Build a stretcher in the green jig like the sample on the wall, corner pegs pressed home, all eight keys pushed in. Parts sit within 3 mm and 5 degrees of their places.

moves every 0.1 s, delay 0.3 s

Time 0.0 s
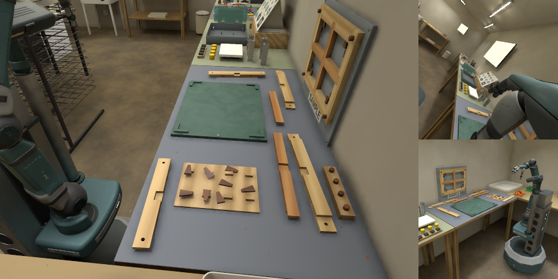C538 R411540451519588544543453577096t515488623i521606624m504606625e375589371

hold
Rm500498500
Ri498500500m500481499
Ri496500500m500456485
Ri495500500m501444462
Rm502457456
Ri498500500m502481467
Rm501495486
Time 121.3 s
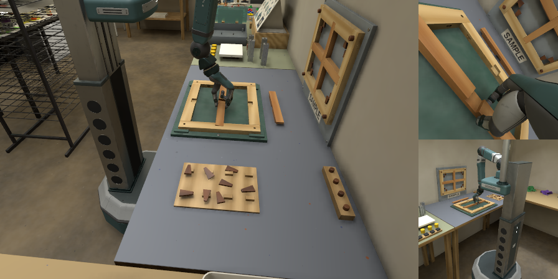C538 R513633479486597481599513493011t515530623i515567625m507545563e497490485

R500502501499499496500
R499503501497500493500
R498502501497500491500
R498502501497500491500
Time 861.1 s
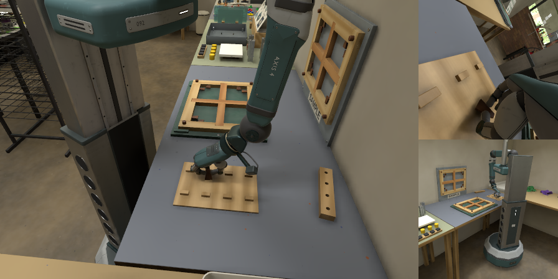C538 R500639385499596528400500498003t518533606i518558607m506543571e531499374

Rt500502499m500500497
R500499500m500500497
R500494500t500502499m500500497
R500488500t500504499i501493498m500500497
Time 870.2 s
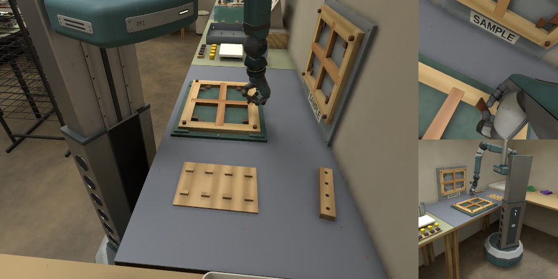C538 R542623470457587525587547486003t518533607i518558608m506545563e521478448

R516499540500472486500
R516498540500472485500
R516498541499473484500
R516498541499474484500
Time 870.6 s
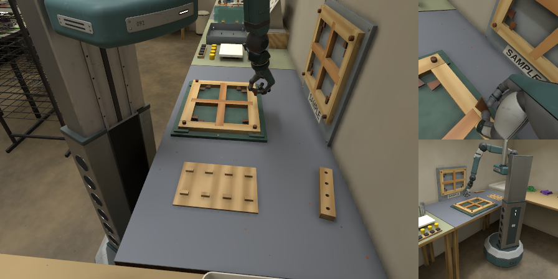C538 R550622486467594509592529525003t518533607i518558608m506545563e517482454

R516498540499475483500
R515498537498477484500
R511498529498482487500
R507498520499488491500
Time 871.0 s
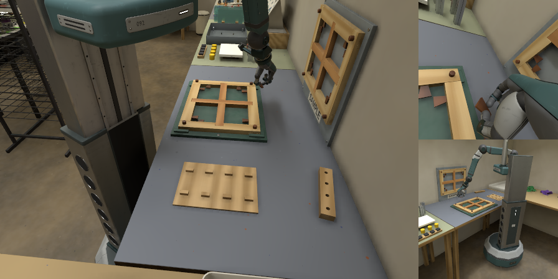C538 R557622501486599498582513556003t518533607i518558608m506545563e515486458

R503500510500494495500
hold
R500500500
hold
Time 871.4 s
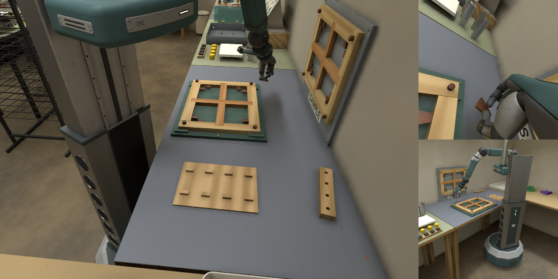C538 R564621514506600494564501577003t518533607i518558608m506545563e512492461

hold
B497500496
B492500488
B485500478
B479501469
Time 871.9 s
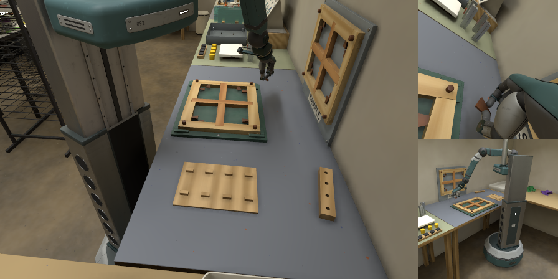C538 R564621514507600494564500577003t518533607i518558608m506545563e512493461

R500499499 B473501460
B468501453
B463502447
B458502439
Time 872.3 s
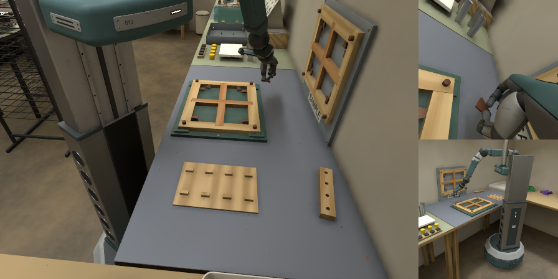C538 R566621507506600493570500571003t518533607i518558608m506545563e510493460

B454503434
R500500500 B450503429
R500500499 B447504425
B445504422
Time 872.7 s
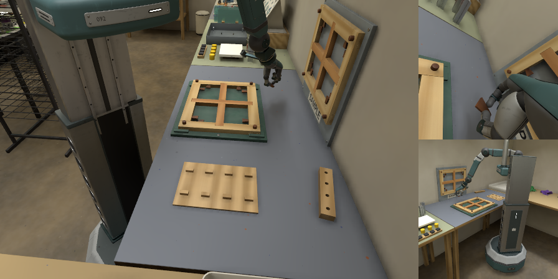C538 R567621495505600492582500558003t518533607i518558608m506545563e504492457

B444504420
B443504418
B442505417
R500500499 B442505417
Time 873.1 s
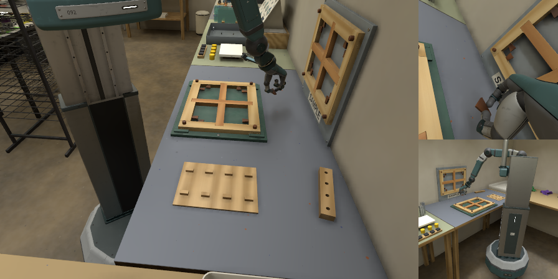C538 R566621478503600491593500537003t518533607i518558608m506545563e495492456

B444505420
B446504423
B448504426
B450504429
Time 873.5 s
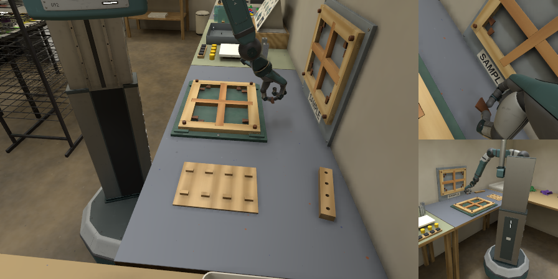C538 R560621460501600491599500513003t518533607i518558608m506545563e486492457

R500500500 B454504434
B458503441
B463503449
R500500500 B468502456
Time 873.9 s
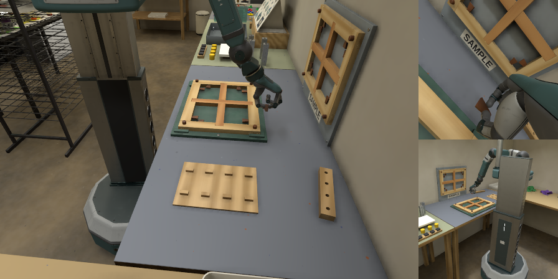C538 R551621447499600491600500491003t518533607i518558608m506545563e479492460

R500500500 B473502463
B479501472
B485501480
R500500500 B491501487
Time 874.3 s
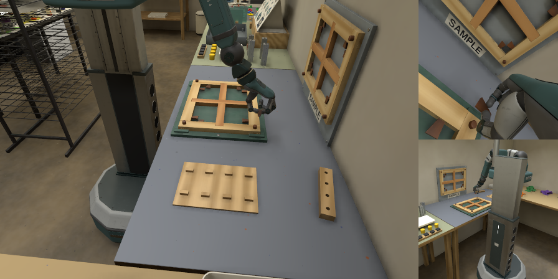C538 R544621440498600491597500478003t518533607i518558608m506545563e474492463

R500500500
R500500500
hold
hold
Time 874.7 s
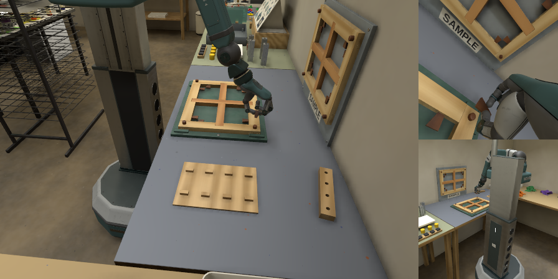C538 R543621439498600491597500474003t518533607i518558608m506545563e473492464

hold
hold
hold
hold
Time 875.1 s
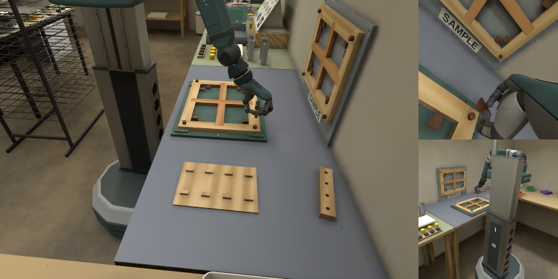C538 R542621438498600491596500474003t518533607i518558608m506545563e473492464

hold
R499508498 B500500500
R498517496500501500500
R498519496501502500500
R499515496
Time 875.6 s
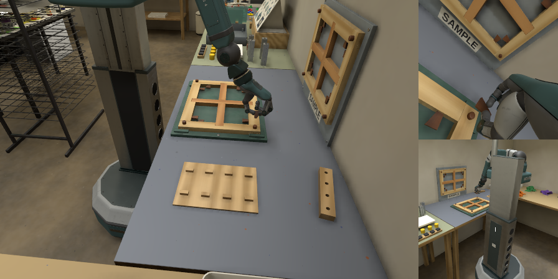C538 R542621438498600491596500474003t518533607i518558608m506545563e473494464

R500508498
hold
R500500500
hold
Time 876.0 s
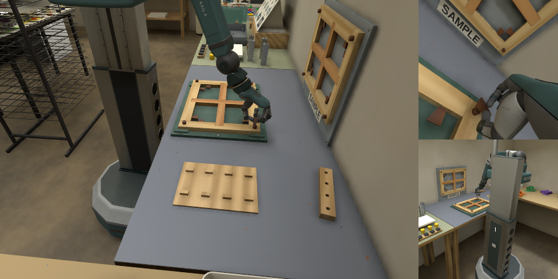C538 R542629436497600492596501472003t518533607i518558608m506545563e473500463

hold
R499502500
R499504500
R500505500
R500504500
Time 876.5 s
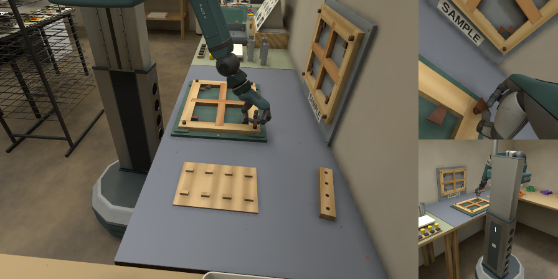C538 R542629436497600492596500472003t518533607i518558608m506545563e473501463

hold
hold
hold
Rt500503498i501497499
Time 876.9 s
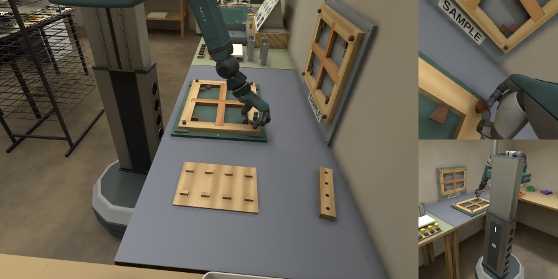C538 R542631436497600492596500472003t518533607i518558608m506545563e473502463

Rt500501500i500499500
Rt500498500i500502500
Rt500495501i499504499
Rt500491500i499510499m500499503
Rt500494500i499509500m500500506
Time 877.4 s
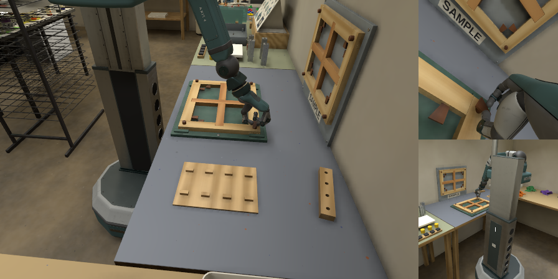C538 R542631436497600492596500472003t518533607i518558608m506545563e473502463

Rt499497499m500498507
Rm500500506
R499497500m500500505
R499491500
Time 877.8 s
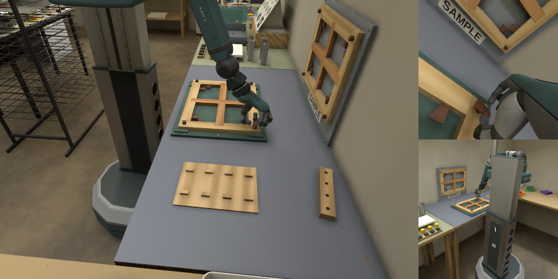C538 R542631436497600492596500472015t518526607i517568608m506544568e473502463

R499487500m500500503
R499485500
R500488500m500500501
hold
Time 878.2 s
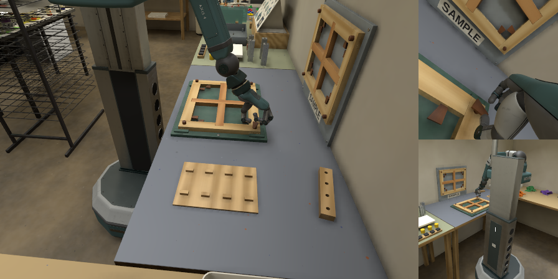C538 R541628437497600492596500472015t517526606i517568608m506544573e473499463

R500499500
hold
hold
Rt500499501i499501502
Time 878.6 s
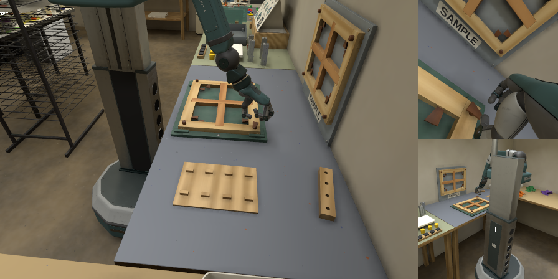C538 R541625436497600492596500472015t517526606i517568608m506543574e473496463

Rt501494509i498508511
Rt501481517i498522517
Rt500470516i499530513
Rt501469508i501524505
Rt499480501i501515499
Rt497490499i500507499
Rt497496499
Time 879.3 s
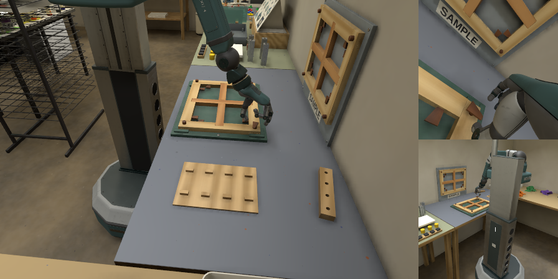C538 R541625436497600492596500472052t518503624i515595625m506543574e473496463

hold
hold
Rt500512502i500489502
hold
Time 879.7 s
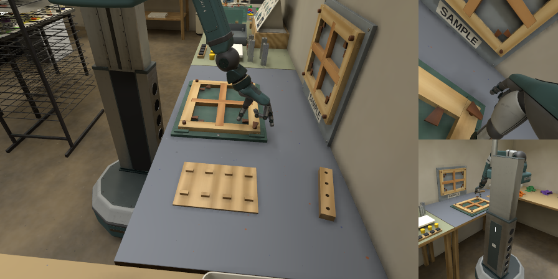C538 R541625437497600492596500472072t515488623i515606624m506543574e473496463

Rt500513501i500487501
Rt500510500i500489500
Rt500509500i500489500
Rt500510500i500489500
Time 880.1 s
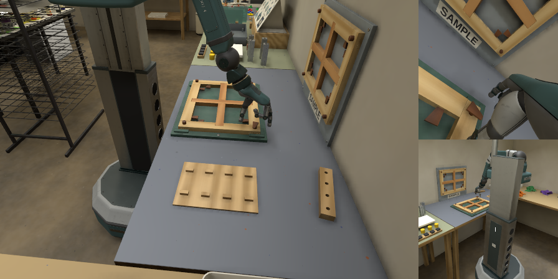C538 R541625437497600492596500472054t515500625i515594626m506543574e473496463

Rt500510500i500489500
Rt500509500i500489500
Rt500509500i500488500
Rt500508500i500494500
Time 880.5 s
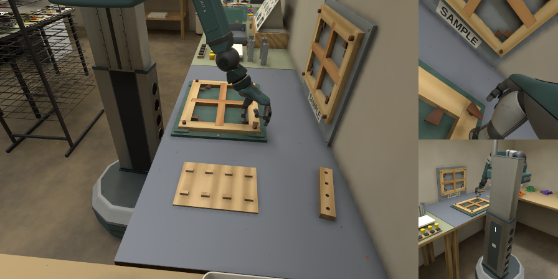C538 R541625437497600492596500472036t515511625i515580626m506543574e473496463

Rt500510500i500494500
Rt500504499i500492499
Rt502519494i503477493m500500497
Rt500507498i500493498m500500499
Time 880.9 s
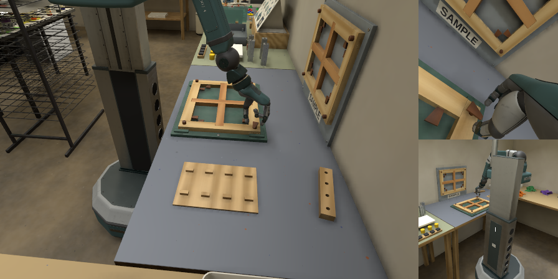C538 R541625437497600492596500472021t515521625i515570626m506543574e473496463

Rt500500501i499506501m500500501
Rm500500502
hold
hold
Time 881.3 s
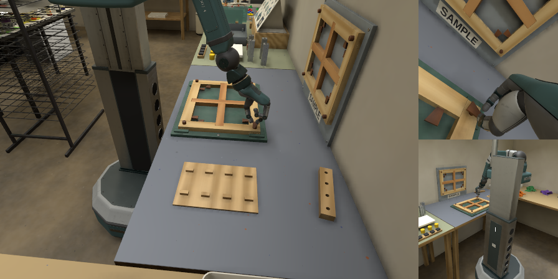C538 R541625436497600492596500472002t516533622i517556622m506543573e473496463

hold
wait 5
R499501500502502499500
R499503501505507498500
R499503501506508498500
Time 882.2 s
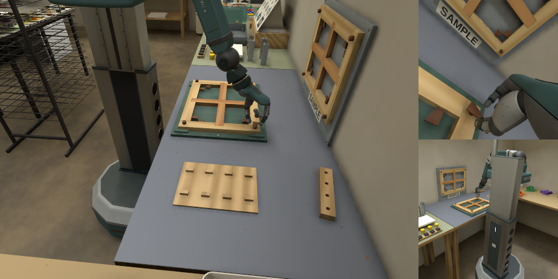C538 R541625437497600492596500472014t515526625i515567625m506544575e473496463

hold
hold
R500500500
hold
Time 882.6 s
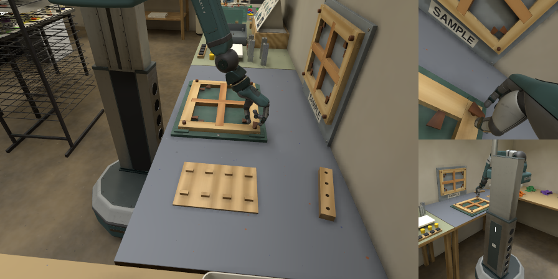C538 R541626437499600498593500464014t515526625i515567625m506544575e473497463

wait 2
R500502500
R500505500500501499500
R500507500
R499506500
R499504500
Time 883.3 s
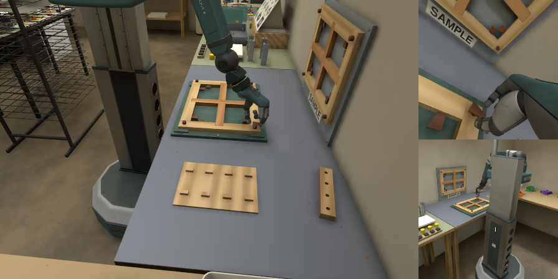C538 R541626437499600498593500464014t515526625i515567625m506544575e473498463

hold
hold
hold
Rt500507500i500496500
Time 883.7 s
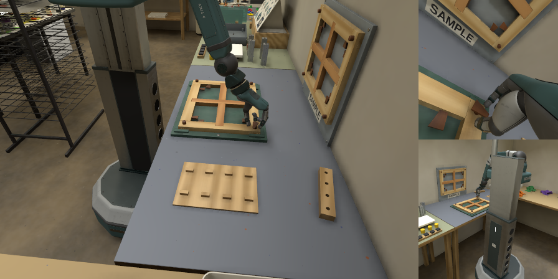C538 R541629437500600498593499463014t515526625i515567625m506544575e473500463

hold
Ri500495500
Rt500506499i501495500
Rt500505500i501495500
Rt500505500i501495500
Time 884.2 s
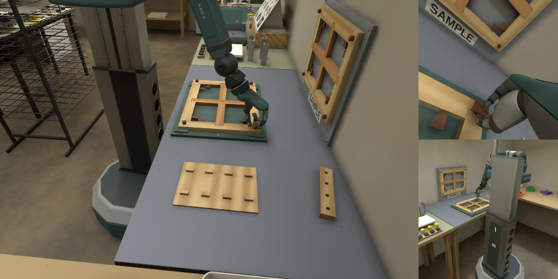C538 R541629437500600498593499463007t515532625i515564625m506544574e473500463

Rt500500499i500499500m500500499
Rt500500499
Rm500500498
Ri500499499
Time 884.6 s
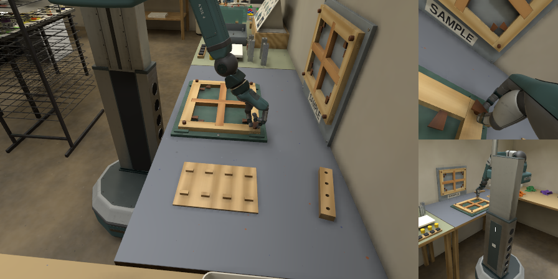C538 R541629437500600498593499463002t515535625i516560626m506544574e473500463

hold
hold
hold
R500494500
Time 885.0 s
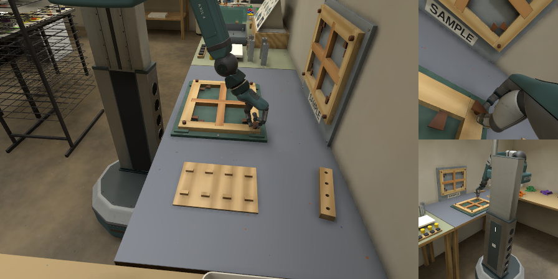C538 R541629437500600498593499463003t515534624i516560625m506544573e473500463

R499489501
R495490504498497501500
R489496510496494501500
R478504520493488502500
